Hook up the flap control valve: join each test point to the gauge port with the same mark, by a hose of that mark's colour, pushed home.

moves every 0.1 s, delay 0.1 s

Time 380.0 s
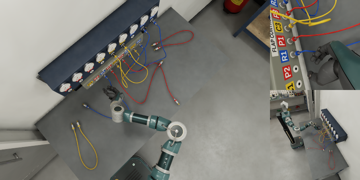C577 R457787315423531555558570542024t515527624i524566626m506566625r490540566l479539560e554740251

R478507484495485475500
R478508485496484475500
R477508487496484474500
R477510487497485474500
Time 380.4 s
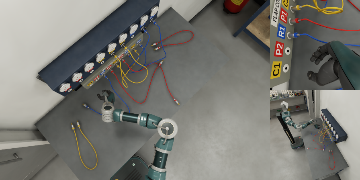C577 R449791308429560537569551552024t515527624i524566626m506566625r490540566l479539560e542735254

R476510487497485475500
R476512487497485475500
R475513487498485475500
R474514486499485474500e447494497
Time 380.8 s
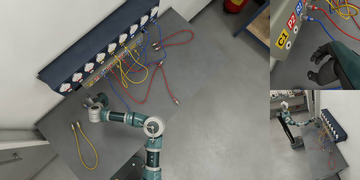C577 R440797303448583520571528565024t515527624i524566626m506566625r490540566l479539560e525731256

R472516486499485474500
R470519485499485475500
R470524485499487478500
R472527485500490483500
